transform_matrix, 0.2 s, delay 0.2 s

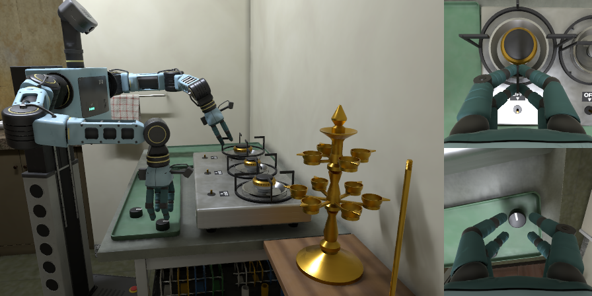R 494 -376 915, 0 0 -100, 10 -100 0, 33, tips 18 -24 131, 19 25 131, -19 25 131, -19 -24 131. L 607 76 1013, 43 12 -90, 26 -97 0, 0, tips 19 6 131, 19 -7 131, -19 -7 130, -19 7 130. Base. Camera 789 -1161 1302, -15 96 -25, 99 15 -2
right matrix: 0.995 0.096 0.003 0.494 0.096 -0.995 0.001 -0.376 0.003 -0.001 -1.000 0.915; gripper: 0.033; thumb: 0.018 -0.024 0.131; index: 0.019 0.025 0.131; middle: -0.019 0.025 0.131; ring: -0.019 -0.024 0.131
left matrix: 0.868 0.257 0.425 0.607 0.229 -0.966 0.116 0.076 0.441 -0.003 -0.898 1.013; gripper: 0.000; thumb: 0.019 0.006 0.131; index: 0.019 -0.007 0.131; middle: -0.019 -0.007 0.130; ring: -0.019 0.007 0.130
base: 0.000 0.000 0.000

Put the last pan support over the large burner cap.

right matrix: 0.996 0.087 -0.006 0.492 0.087 -0.996 -0.001 -0.375 -0.006 0.001 -1.000 0.891; thumb: 0.018 -0.025 0.131; index: 0.019 0.026 0.131; ring: -0.019 -0.025 0.131
left matrix: 0.867 0.239 0.438 0.606 0.214 -0.971 0.105 0.077 0.451 0.003 -0.893 0.997; thumb: 0.019 -0.013 0.120; index: 0.018 0.022 0.112; middle: -0.020 0.021 0.112; ring: -0.020 -0.021 0.112
